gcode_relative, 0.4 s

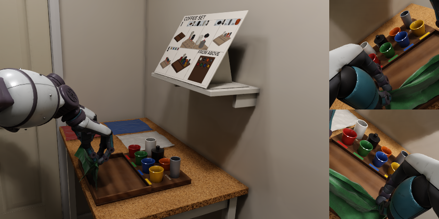R 504 -394 145, 0 0 -100, 100 -4 0, 0, tips 21 53 151, 31 63 154, 6 64 153. L 524 -203 146, 0 0 -100, -98 20 0, 0, tips 23 -52 151, 31 -69 155, 6 -65 152. Base. Camera 190 -1264 570, 55 80 -26, 83 -56 4

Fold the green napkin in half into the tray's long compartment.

T2 G91 G1 X-0.4 Y0.0 Z-0.2
